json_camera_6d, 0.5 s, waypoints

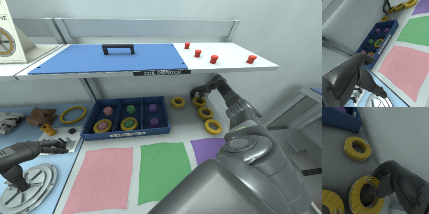R 276 -67 864, -3 70 71, -79 -45 42, 36, tips 15 22 124, 21 73 125, 4 73 125, -12 73 122, -28 75 109. L -367 192 343, -2 70 71, -39 65 -65, 96, tips 15 12 123, 21 -106 124, 4 -106 125, -13 -107 122, -28 -104 102. Base. Head -35 44. Camera 590, 2 -70 -71
{"right": {"position": [0.276, -0.067, 0.864], "rotation": [-0.615, 0.549, -0.566, -0.788, -0.451, 0.419], "gripper": 0.036, "thumb": [0.015, 0.022, 0.124], "index": [0.021, 0.073, 0.125], "middle": [0.004, 0.073, 0.125], "ring": [-0.012, 0.073, 0.122], "little": [-0.028, 0.075, 0.109]}, "left": {"position": [-0.367, 0.192, 0.343], "rotation": [0.922, 0.288, -0.260, -0.388, 0.650, -0.654], "gripper": 0.096, "thumb": [0.015, 0.012, 0.123], "index": [0.021, -0.106, 0.124], "middle": [0.004, -0.106, 0.125], "ring": [-0.013, -0.107, 0.122], "little": [-0.028, -0.104, 0.102]}, "base": [0.000, 0.000, 0.000], "head": [-0.618, 0.760]}

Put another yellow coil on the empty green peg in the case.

{"right": {"position": [0.274, -0.066, 0.865], "rotation": [-0.615, 0.550, -0.565, -0.788, -0.451, 0.419], "gripper": 0.036, "thumb": [0.015, 0.021, 0.124], "index": [0.021, 0.073, 0.125], "middle": [0.004, 0.073, 0.125], "ring": [-0.012, 0.073, 0.122], "little": [-0.028, 0.075, 0.109]}, "left": {"position": [-0.367, 0.192, 0.343], "rotation": [0.921, 0.289, -0.260, -0.388, 0.650, -0.653], "gripper": 0.096, "thumb": [0.015, 0.012, 0.123], "index": [0.021, -0.106, 0.124], "middle": [0.004, -0.106, 0.125], "ring": [-0.013, -0.107, 0.122], "little": [-0.028, -0.104, 0.102]}, "base": [0.000, 0.000, 0.000], "head": [-0.618, 0.760]}
